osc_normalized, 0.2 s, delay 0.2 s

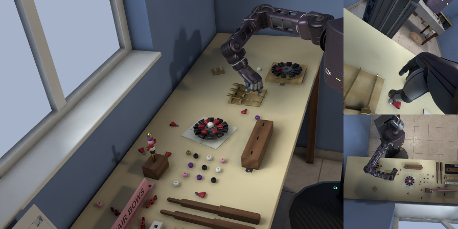R 320 -243 77, 2 -3 -100, -57 82 -4, 23, tips 13 15 104, 12 65 106, 6 37 62, -8 33 55, -18 33 50. Base. Camera 946 1152 1021, -16 -82 -55, -95 28 -13

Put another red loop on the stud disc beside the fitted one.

[0.163, 0.056, -0.116, 0.017, 0.022, 0.141, 0.42, 0.000, 0.000, 0.000, 0.000, 0.000, 0.000, 0.000, 0.000, 0.000, 0.000, 0.000, 0.000, 0.000, 0.000, 0.000, 0.000, 0.000, 0.000]
